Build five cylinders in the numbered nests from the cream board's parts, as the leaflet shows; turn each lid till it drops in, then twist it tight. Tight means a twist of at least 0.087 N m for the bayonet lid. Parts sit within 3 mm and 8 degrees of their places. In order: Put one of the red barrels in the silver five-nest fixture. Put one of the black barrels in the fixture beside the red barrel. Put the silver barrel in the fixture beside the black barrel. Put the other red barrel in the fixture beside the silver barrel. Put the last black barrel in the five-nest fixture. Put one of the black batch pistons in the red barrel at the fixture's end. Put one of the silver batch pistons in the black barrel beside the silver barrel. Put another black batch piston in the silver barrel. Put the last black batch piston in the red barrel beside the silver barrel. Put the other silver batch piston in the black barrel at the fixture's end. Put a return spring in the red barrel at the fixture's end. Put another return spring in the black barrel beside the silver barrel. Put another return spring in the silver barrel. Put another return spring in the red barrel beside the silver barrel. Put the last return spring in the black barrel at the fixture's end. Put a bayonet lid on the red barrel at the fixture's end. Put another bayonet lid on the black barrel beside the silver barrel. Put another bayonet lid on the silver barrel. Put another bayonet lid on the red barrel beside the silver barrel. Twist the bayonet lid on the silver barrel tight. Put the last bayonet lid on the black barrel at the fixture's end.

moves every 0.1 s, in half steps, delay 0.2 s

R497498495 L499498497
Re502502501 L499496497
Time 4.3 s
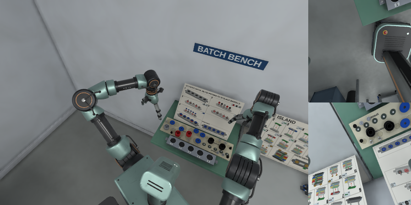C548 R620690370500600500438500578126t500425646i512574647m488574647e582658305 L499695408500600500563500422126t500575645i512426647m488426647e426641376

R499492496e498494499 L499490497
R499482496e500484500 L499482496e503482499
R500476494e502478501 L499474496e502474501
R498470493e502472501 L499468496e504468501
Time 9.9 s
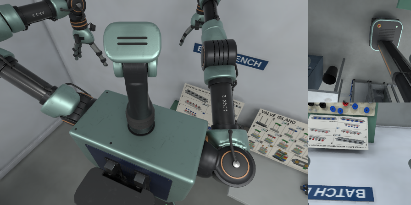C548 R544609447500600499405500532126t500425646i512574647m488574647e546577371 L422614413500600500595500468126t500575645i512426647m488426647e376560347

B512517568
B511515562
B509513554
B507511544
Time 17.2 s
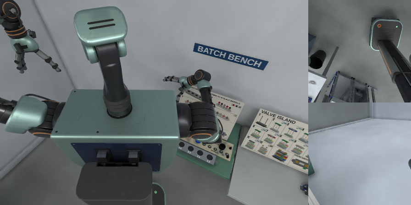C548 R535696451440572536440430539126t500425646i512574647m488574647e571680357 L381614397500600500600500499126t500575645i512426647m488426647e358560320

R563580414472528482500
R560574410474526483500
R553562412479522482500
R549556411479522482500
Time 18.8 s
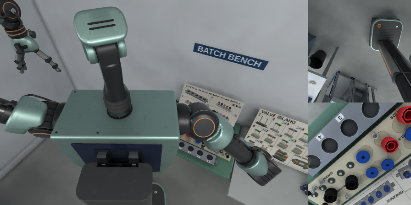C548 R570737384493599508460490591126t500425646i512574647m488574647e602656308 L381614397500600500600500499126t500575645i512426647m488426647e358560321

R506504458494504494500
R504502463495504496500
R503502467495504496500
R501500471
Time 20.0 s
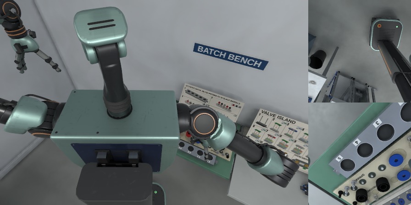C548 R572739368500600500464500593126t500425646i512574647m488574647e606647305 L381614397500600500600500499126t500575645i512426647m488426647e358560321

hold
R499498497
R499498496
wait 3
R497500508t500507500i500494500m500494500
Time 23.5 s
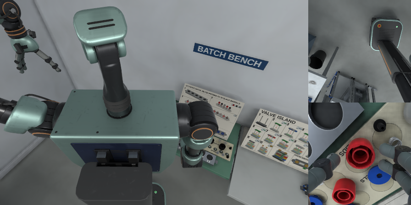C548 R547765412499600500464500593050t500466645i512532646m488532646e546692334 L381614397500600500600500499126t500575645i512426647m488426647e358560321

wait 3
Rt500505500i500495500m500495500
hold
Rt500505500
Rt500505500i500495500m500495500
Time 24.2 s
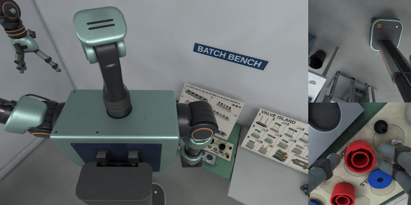C548 R547767412500600500464500593045t500468645i512530646m488530646e546692334 L380614397500600500600500499126t500575645i512426647m488426647e358560321

Rt500505500i500495500m500495500
Rt500505500
Rt500501500i500495500m500501500
Rt500504498i500497499m500497499
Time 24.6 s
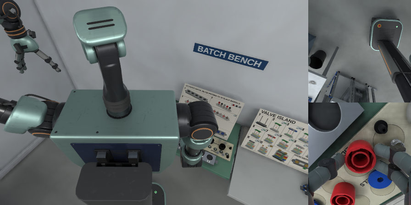C548 R547767412500600500464500593034t500474646i512525647m488525647e546692334 L380614397500600500600500499126t500575645i512426647m488426647e358560321

Rt500511497i500493498m500492498
Rt500516495i500490497m500488497
R503496499t500512497i500491498m500491498
R503486499t500512496i500490497
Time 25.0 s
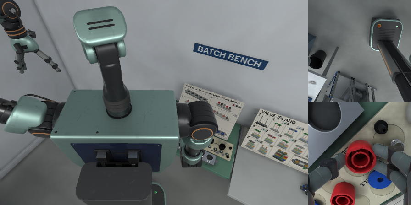C548 R547767412500600500464500593032t500476645i512524646m488524646e546692334 L380614397500600500600500499126t500575645i512426647m488426647e358560321

R501472498m500490497
R499456496500502500500
R494448487500506500500t500513496i500489497m500489497
R480464466500522500500
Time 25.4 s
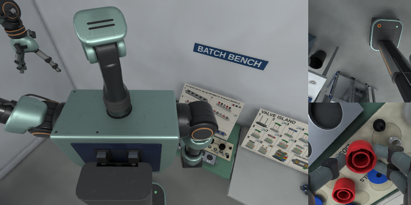C548 R547761412500600500465500594032t500476645i512524646m488524646e546692333 L380614397500600500600500499126t500575645i512426647m488426647e358560321

R464488444500536500500t500514495m500489497
R459506433500542500500t500516495i500487497m500487497
R465516442500538500500i500487496
R479520463500524500500t500516494
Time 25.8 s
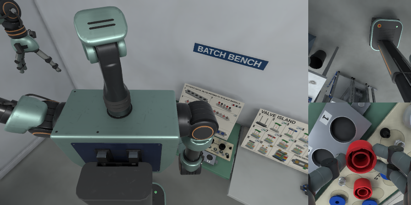C548 R540757402500600500486500599031t500476645i512524646m488524646e541692322 L381614397500600500600500499126t500575645i512426647m488426647e358560321

R492518485500510500500m500487496
R499512497
hold
hold
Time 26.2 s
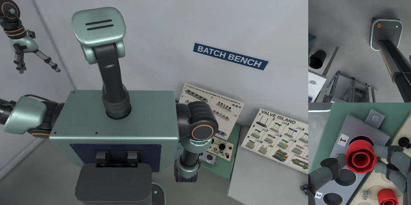C548 R537761397500600500498500600031t500476645i512524646m488524646e537692318 L380614397500600500600500499126t500575645i512426647m488426647e359560321

hold
hold
hold
R503498497
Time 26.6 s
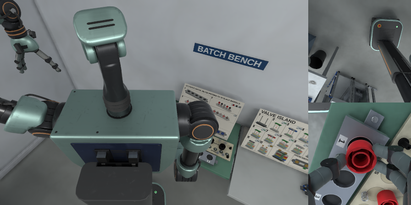C548 R537761397500600500497500600031t500476645i512524646m488524646e537692318 L380614397500600500600500500126t500575645i512426647m488426647e358560321

hold
hold
hold
R501500498501500498500
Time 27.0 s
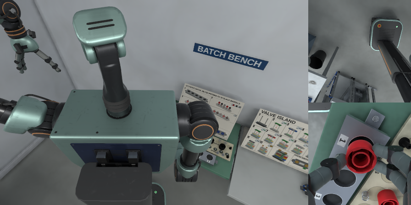C548 R537761397500600500497500600031t500476645i512524646m488524646e537692318 L380614397500600500600500499126t500575645i512426647m488426647e358560321

R501504498502500488500
R499510497504500480500
R496510499503500484500
R496508499
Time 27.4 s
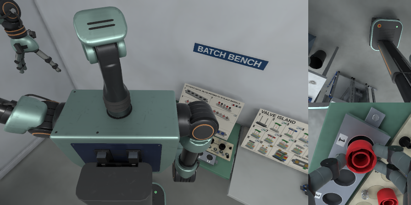C548 R537762397507600502497498600031t500476645i512524646m488524646e532692318 L381614397500600500600500499126t500575645i512426647m488426647e359560321

R496504499
R496502499
R499502497501500504500
R505504497501500509500
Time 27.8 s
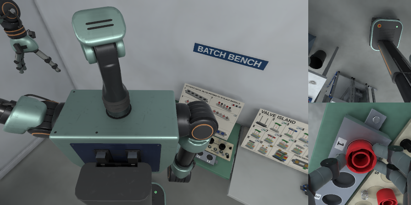C548 R536764397510599502497498600031t500476645i512524646m488524646e530692318 L380614397500600500600500499126t500575645i512426647m488426647e359560321

R508508496499500515500
R509508497499500516500
R507504498500500513500
R504500499
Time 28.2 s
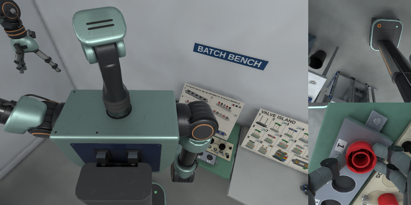C548 R537765397502600502497498600031t500476645i512524646m488524646e536692318 L380614397500600500600500499126t500575645i512426647m488426647e358560321

hold
hold
Rt500512496i500490497m500490497
Rt500504499i500496499m500497499
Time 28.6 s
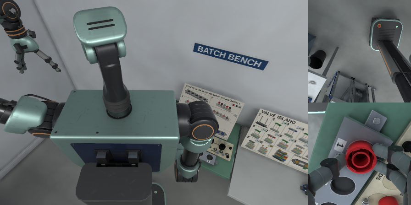C548 R537765397499600502498498600031t500476645i512524646m488524646e538692318 L380614397500600500600500499126t500575645i512426647m488426647e358560321

Rt500499500i500501500m500501500
Rt500498500i500502500m500502500
Rt500497500i500503500m500503500
Rt500496500i500504500m500504500
Rt500493500i500507500m500507500
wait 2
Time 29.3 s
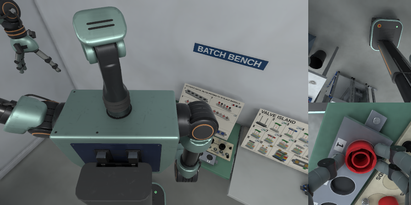C548 R537765397499600502497498600041t500471645i512528646m488528646e538692318 L380614397500600500600500499126t500575645i512426647m488426647e359560321

hold
R501496498
R501488498
R501478496
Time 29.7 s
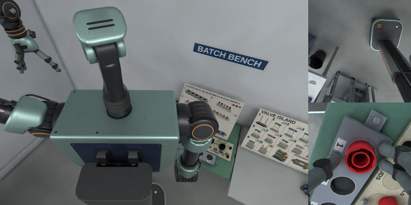C548 R537765397499600502497498600050t500466645i512533646m488533646e538692318 L380614397500600500600500499126t500575645i512426647m488426647e359560321

R505468497
R513466498
R537476498
R565490496
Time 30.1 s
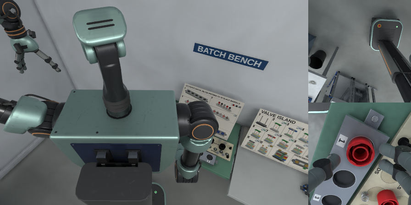C548 R538759397499600502498498600050t500466645i512533646m488533646e539692317 L380614397500600500600500499126t500575645i512426647m488426647e359560321

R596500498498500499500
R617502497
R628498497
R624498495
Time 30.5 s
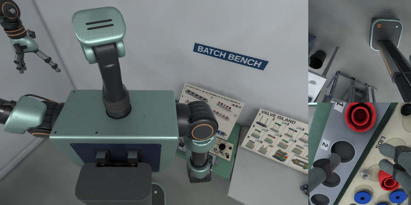C548 R553759397500600501498499600050t500466645i512533646m488533646e552691317 L380614397500600500600500499126t500575645i512426647m488426647e358560321

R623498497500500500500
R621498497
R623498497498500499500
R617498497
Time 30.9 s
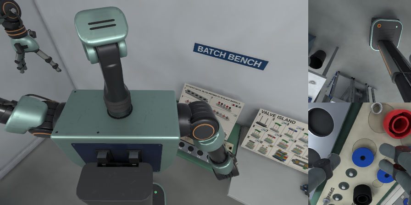C548 R583759397500600501498499600050t500466645i512533646m488533646e582679320 L381614397500600500600500499126t500575645i512426647m488426647e358560321

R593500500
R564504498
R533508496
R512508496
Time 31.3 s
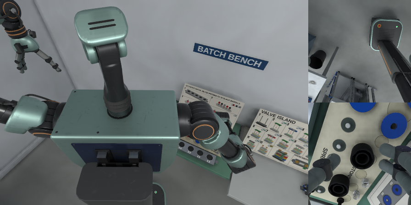C548 R603759397499600500498500600050t500466645i512533646m488533646e592672324 L381614397500600500600500499126t500575645i512426647m488426647e358560321

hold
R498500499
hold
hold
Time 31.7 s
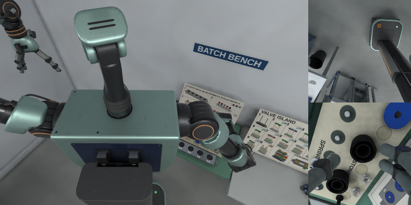C548 R605760396500600500497500600050t500466645i512533646m488533646e591672324 L381614397500600500600500499126t500575645i512426647m488426647e358560321

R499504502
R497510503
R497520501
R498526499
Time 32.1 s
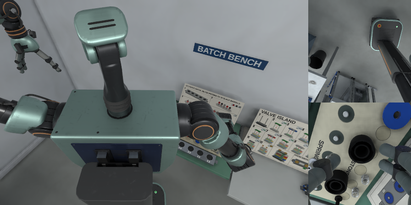C548 R605762397500600500497500600050t500466645i512533646m488533646e590673325 L381614397500600500600500499126t500575645i512426647m488426647e358560321

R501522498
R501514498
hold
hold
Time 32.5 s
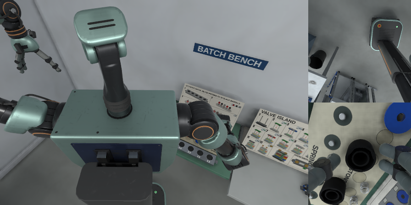C548 R604766397500600500497500600050t500466645i512533646m488533646e588675327 L381614397500600500600500500126t500575645i512426647m488426647e359560321

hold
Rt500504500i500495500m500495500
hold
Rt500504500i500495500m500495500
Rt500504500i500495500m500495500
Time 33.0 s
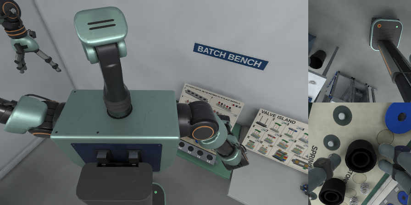C548 R605767397500600500497500600044t500469645i512530647m488530646e587676327 L381614397500600500600500499126t500575645i512426647m488426647e358560321

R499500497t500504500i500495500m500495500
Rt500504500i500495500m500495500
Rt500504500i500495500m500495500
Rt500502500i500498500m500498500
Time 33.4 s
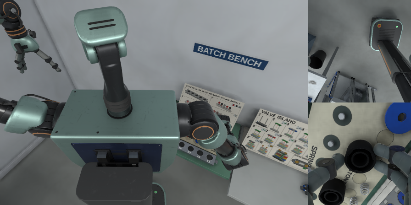C548 R604767397500600500497500600035t500473645i512525647m488525647e587676327 L381614397500600500600500500126t500575645i512426647m488426647e358560321

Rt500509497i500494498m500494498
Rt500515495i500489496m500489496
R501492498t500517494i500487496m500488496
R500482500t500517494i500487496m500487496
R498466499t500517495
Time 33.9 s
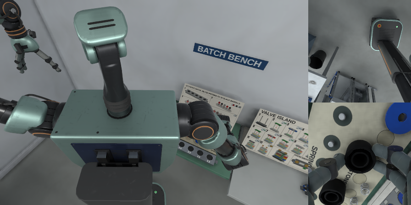C548 R604767397500600500497500600032t500474645i512523646m488523646e587675327 L381614397500600500600500499126t500575645i512426647m488426647e358560321

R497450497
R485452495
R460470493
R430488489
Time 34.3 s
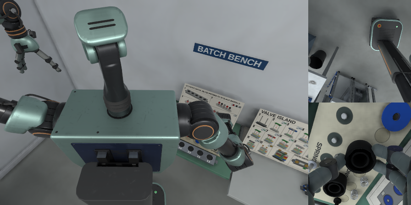C548 R604759397500600500497500600031t500475645i512523646m488523646e592671323 L381614397500600500600500499126t500575645i512426647m488426647e358560321

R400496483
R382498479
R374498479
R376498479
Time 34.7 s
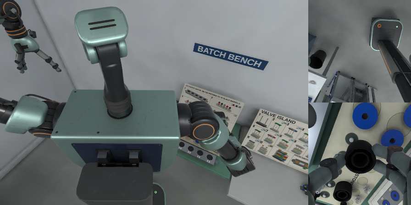C548 R587757395500600500497500600031t500475645i512523646m488523646e584677317 L381614397500600500600500499126t500575645i512426647m488426647e359560321

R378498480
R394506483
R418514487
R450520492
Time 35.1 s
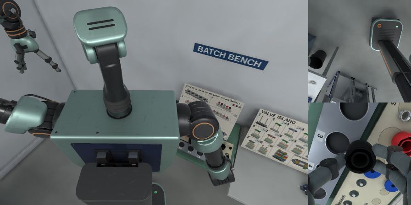C548 R561756391500600500498500600031t500475645i512523646m488523646e563687312 L381614397500600500600500499126t500575645i512426647m488426647e359559321

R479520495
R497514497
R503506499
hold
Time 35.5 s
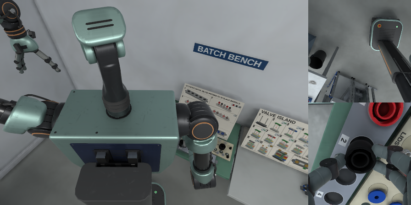C548 R551761389500600500497500600031t500475645i512523646m488523646e554689311 L380614397500600500600500499126t500575645i512426647m488426647e359560321

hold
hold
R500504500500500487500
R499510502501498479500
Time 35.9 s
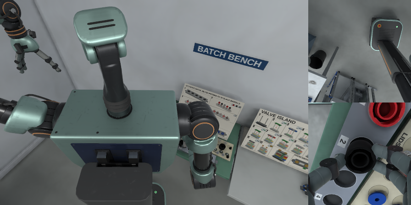C548 R552761389500600500497500600031t500475645i512523646m488523646e554689311 L381614397500600500600500499126t500575645i512426647m488426647e359560321

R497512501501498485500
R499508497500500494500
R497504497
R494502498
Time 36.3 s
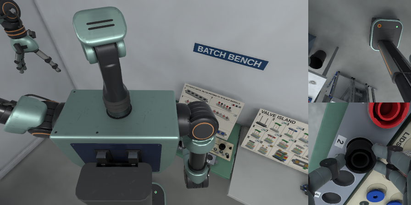C548 R551763390510600500497500600031t500475645i512523646m488523646e547690312 L380614397500600500600500499126t500575645i512426647m488426647e359560321

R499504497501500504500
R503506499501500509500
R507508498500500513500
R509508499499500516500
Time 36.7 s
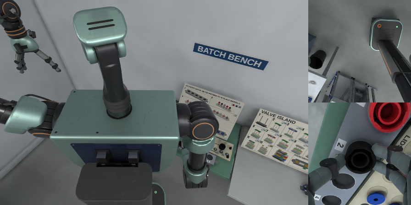C548 R551764390507600500497500600031t500475645i512523646m488523646e548690312 L380614397500600500600500499126t500575645i512426647m488426647e358560321

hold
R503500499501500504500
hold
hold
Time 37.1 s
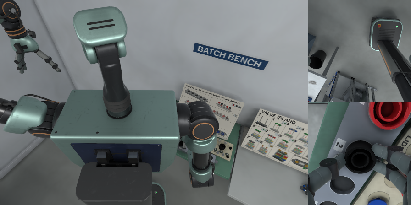C548 R552765390500600500497500600031t500475645i512523646m488523646e553689312 L381614397500600500600500499126t500575645i512426647m488426647e358560321

Rt500508498i500494499m500494499
Rt500499500i500499500m500499500
Rt500499500i500501500m500501500
Rt500498500i500503500m500503500
Rt500497500i500504500m500504500
Rt500493500i500508500m500508500
Rt500494500
